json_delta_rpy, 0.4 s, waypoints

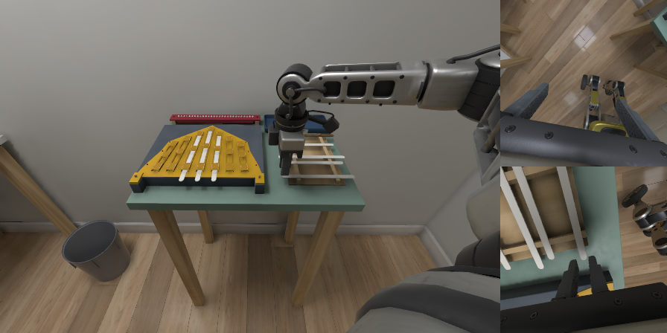R 421 -332 53, 0 0 -100, -85 52 0, 18. L 331 270 321, 0 0 -100, 0 -100 0, 110. Base. Head -31 41. Camera 112 -44 415, 64 -39 -66, -52 -85 0

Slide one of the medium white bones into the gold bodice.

{"right": {"position": {"x": 0.0, "y": 0.3, "z": -25.4}, "rotation": {"roll": 0.0, "pitch": -0.2, "yaw": -0.3}}, "left": {"position": {"x": 0.2, "y": -0.1, "z": -0.1}}, "head": {"pan": 0.1, "tilt": 0.0}}
